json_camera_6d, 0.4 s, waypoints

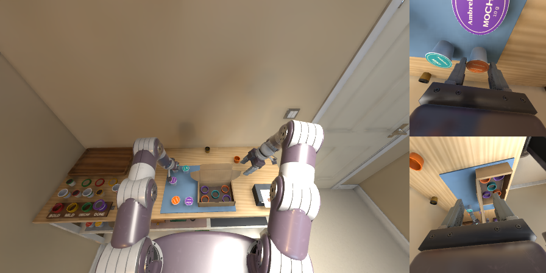R 229 178 804, -46 65 61, 2 69 -72, 66. L -215 220 995, 4 35 93, -99 -7 7, 50. Base. Camera 902, 0 -72 -69
{"right": {"position": [0.229, 0.178, 0.804], "rotation": [0.887, 0.322, 0.330, 0.018, 0.691, -0.723], "gripper": 0.066}, "left": {"position": [-0.215, 0.220, 0.995], "rotation": [-0.091, 0.933, -0.349, -0.995, -0.070, 0.072], "gripper": 0.050}, "base": [0.000, 0.000, 0.000]}

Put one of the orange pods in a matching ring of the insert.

{"right": {"position": [0.229, 0.178, 0.804], "rotation": [0.887, 0.323, 0.330, 0.018, 0.691, -0.723], "gripper": 0.066}, "left": {"position": [-0.215, 0.209, 0.985], "rotation": [-0.091, 0.934, -0.346, -0.995, -0.070, 0.071], "gripper": 0.049}, "base": [0.000, 0.000, 0.000]}
